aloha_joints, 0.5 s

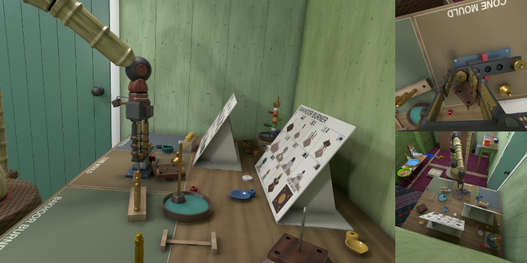R joints -27 -6 30 104 -1 52 37, 446 207 85, 1 0 -100, 17 98 0, 42. Torso joints 41. Base. Camera 658 -678 374, -2 97 -22, 100 3 6
[-0.465, -0.103, 0.521, 1.807, -0.010, 0.906, 0.646, 0.32, 0.041, 0.000, 0.000, 0.000]

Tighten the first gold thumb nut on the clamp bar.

[-0.461, -0.099, 0.519, 1.806, -0.003, 0.907, -0.409, 0.32, 0.041, 0.000, 0.000, 0.000]
